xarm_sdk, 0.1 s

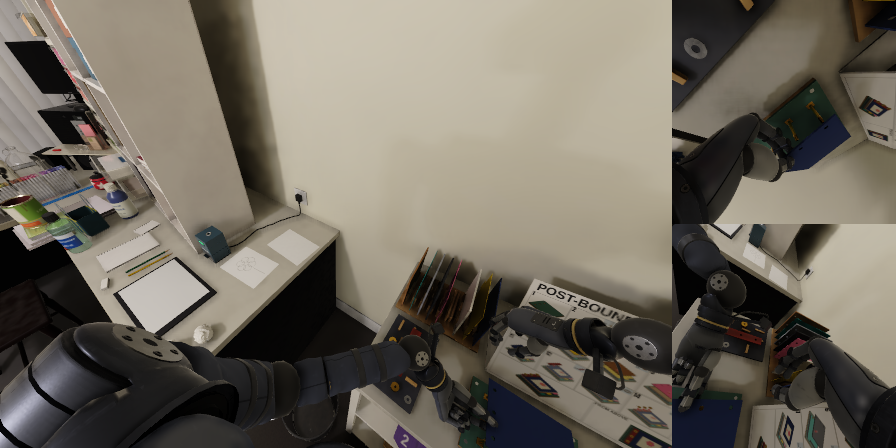R 502 -194 200, 0 0 -100, 44 90 0, 16, tips 15 31 124, 24 62 125, 6 62 125, -10 40 66, -22 39 60. L 382 -211 72, -15 -99 -1, -1 -1 100, 0, tips 16 -39 124, 24 -52 125, 7 -51 125, -11 -43 56, -22 -42 51. Base. Camera 125 41 739, 67 37 -64, 48 -88 0
right.set_servo_cartesian([501.7, -193.5, 200.2, 179.9, 0.1, 153.6])
right.set_gripper_position(142)
right.move_thumb(15.5, 31.2, 124.4)
right.move_index(24.1, 62.2, 125.3)
right.move_middle(6.1, 62.2, 125.1)
right.move_ring(-10.1, 40.4, 66.1)
right.move_little(-21.7, 38.9, 59.6)
left.set_servo_cartesian([382.3, -210.5, 71.9, 90.3, -0.2, -8.6])
left.set_gripper_position(0)
left.move_thumb(15.6, -38.7, 124.1)
left.move_index(23.9, -52.3, 125.0)
left.move_middle(6.6, -50.8, 125.3)
left.move_ring(-10.5, -42.5, 55.6)
left.move_little(-22.3, -42.1, 50.9)
base.move(0.0, 0.0, 0.0)

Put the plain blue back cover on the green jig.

right.set_servo_cartesian([501.6, -193.4, 200.3, 179.9, 0.1, 153.6])
right.move_thumb(15.5, 31.1, 124.5)
right.move_index(24.1, 62.7, 125.2)
right.move_middle(6.6, 62.7, 125.1)
right.move_ring(-10.2, 40.3, 66.0)
right.move_little(-21.1, 38.8, 58.8)
left.set_servo_cartesian([381.7, -211.1, 71.7, 90.1, -0.8, -9.1])
left.set_gripper_position(1)
left.move_thumb(17.4, -57.2, 117.0)
left.move_index(21.6, -43.6, 121.3)
left.move_middle(5.5, -42.5, 121.2)
left.move_ring(-10.8, -42.8, 55.3)
left.move_little(-21.9, -42.1, 50.8)
